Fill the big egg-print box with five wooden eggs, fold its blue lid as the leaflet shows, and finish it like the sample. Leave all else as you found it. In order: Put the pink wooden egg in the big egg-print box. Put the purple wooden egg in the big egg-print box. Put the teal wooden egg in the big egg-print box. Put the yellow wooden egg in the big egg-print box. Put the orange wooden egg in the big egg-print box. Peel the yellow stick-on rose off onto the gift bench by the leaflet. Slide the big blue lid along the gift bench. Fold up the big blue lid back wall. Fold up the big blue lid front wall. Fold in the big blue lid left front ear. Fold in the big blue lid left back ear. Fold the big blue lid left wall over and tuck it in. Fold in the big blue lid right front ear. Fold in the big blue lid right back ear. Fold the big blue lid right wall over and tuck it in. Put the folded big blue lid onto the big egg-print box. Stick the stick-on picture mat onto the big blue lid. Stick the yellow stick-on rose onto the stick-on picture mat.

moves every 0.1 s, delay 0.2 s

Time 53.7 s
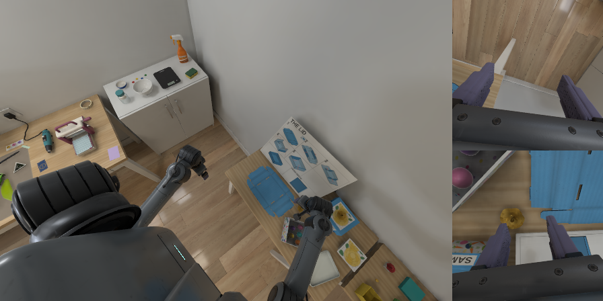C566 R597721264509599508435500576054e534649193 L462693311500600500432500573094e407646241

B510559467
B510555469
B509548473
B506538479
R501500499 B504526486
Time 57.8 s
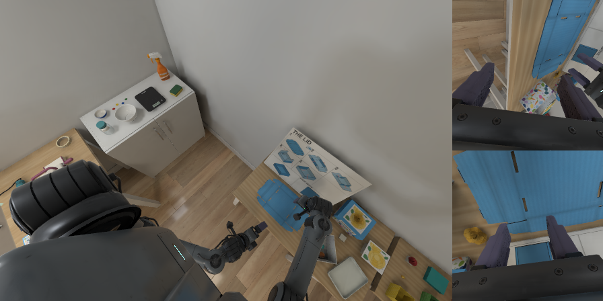C567 R602720261509599508432500574054e544647186 L541712233565572526554433551094e424648234

R488497503509475500500 L499528499500500500460
R488497503509474499476 L500526499
R488497503509474499500 L500516500
R488497503509475500493 L500505500499500500460
R488497503509474500500 L500501500499500500471
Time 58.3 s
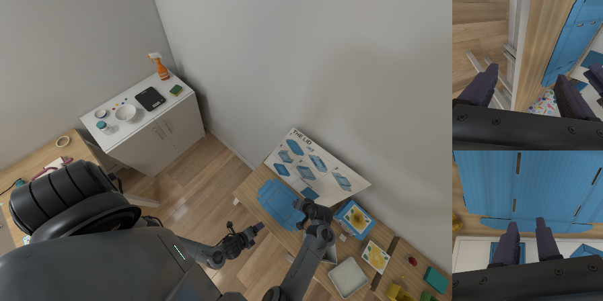C567 R596719263503597525408492540026e539649183 L541725233565572526554433551076e427649235

R487497502509474500493 L500500500
R487497502509475500500
R487497502509475500495
R487496501509474500500
R487497501509474500495
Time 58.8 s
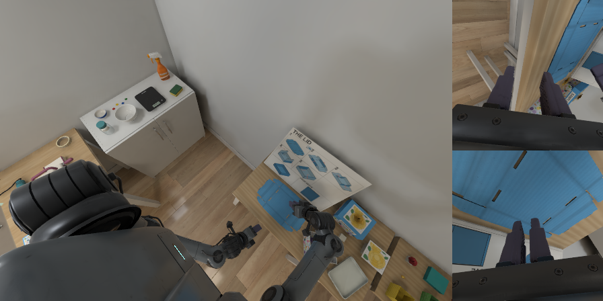C567 R589717264487591539401491490006e539649184 L541725233565572525554433552040e427649235

R487497501509475500500
R487499500508475501500
R487509501508476500500
R490520501507479500500
R493525499504487500500
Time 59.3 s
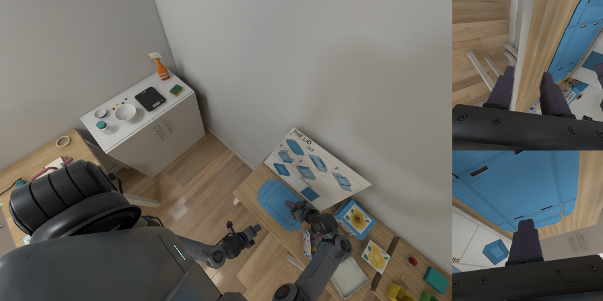C567 R582716265467584543417497444000e548646186 L541725233565572525554433552040e427649235

R499523499
R499515499
R500505500500500500500
L500500500
hold
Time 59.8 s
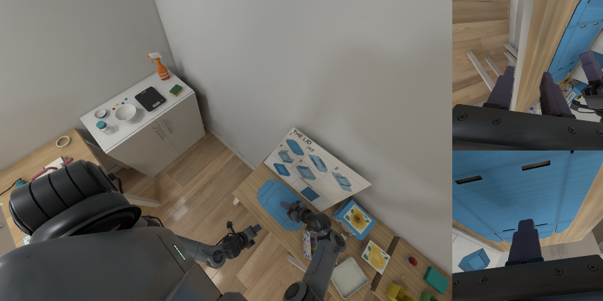C567 R579726265460582541428500431000e555643188 L541725233565572525554433552040e427649235

R500501500 L500502500
R500507500 L500509500
R500512500 L501516501
R499514500 L501520502
R499513499 L501520501
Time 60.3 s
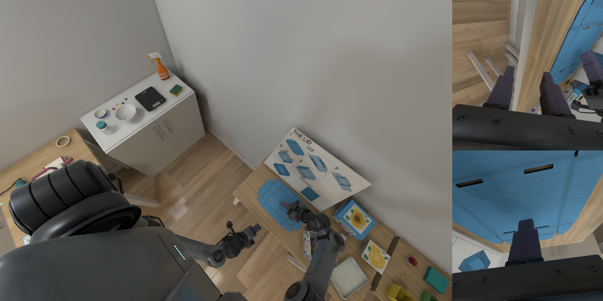C567 R579728265460582541428500431000e556642188 L541728233565572525554433552040e428649235

R494508493 L500512501
R487505486
R480505480e476515481
R477506478
R476506478
